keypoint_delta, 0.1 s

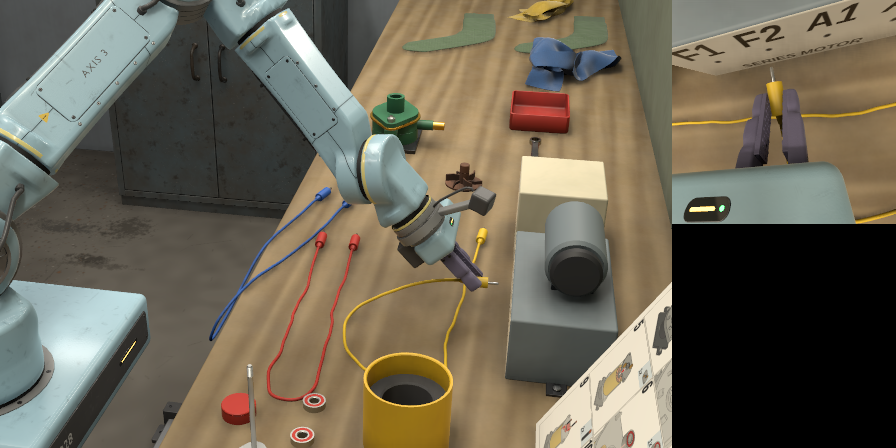R 171 634 1046, 67 73 -14, -21 0 -98, 12. Base. Camera 1551, 0 47 88, 100 0 0

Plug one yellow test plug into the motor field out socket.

R505503499497499489502499512 B500500500
